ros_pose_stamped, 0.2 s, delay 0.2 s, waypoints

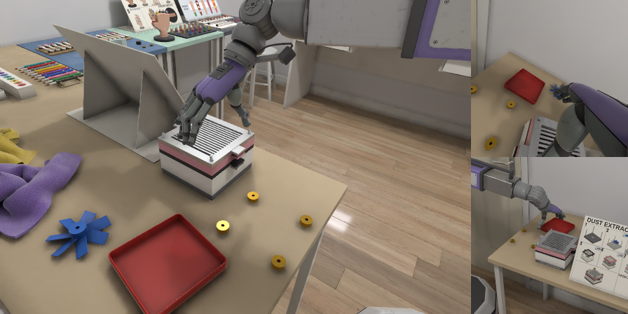R 663 105 920, -7 5 -100, 34 94 2, 93, tips 15 -22 116, 21 116 112, 4 117 116, -12 117 112, -28 113 90. Base. Camera 392 517 1216, 40 -71 -58, -85 -52 5
pose: {position: {x: 0.6625, y: 0.1051, z: 0.9205}, orientation: {x: -0.173, y: -0.984, z: -0.018, w: 0.038}}
gripper: {position: 0.0931}
thumb: {thumb_x: 0.0152, thumb_y: -0.0221, thumb_z: 0.1157}
index: {index_x: 0.0212, index_y: 0.1155, index_z: 0.1115}
middle: {middle_x: 0.0042, middle_y: 0.1170, middle_z: 0.1164}
ring: {ring_x: -0.0122, ring_y: 0.1170, ring_z: 0.1122}
little: {little_x: -0.0282, little_y: 0.1126, little_z: 0.0900}
base: {forward: 0.0000, left: 0.0000, turn_left: 0.000}

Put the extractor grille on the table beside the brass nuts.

pose: {position: {x: 0.6639, y: 0.0989, z: 0.9165}, orientation: {x: -0.147, y: -0.988, z: -0.015, w: 0.043}}
thumb: {thumb_x: 0.0153, thumb_y: -0.0219, thumb_z: 0.1151}
index: {index_x: 0.0212, index_y: 0.1157, index_z: 0.1122}
middle: {middle_x: 0.0043, middle_y: 0.1168, middle_z: 0.1155}
ring: {ring_x: -0.0122, ring_y: 0.1168, ring_z: 0.1123}
little: {little_x: -0.0283, little_y: 0.1123, little_z: 0.0905}
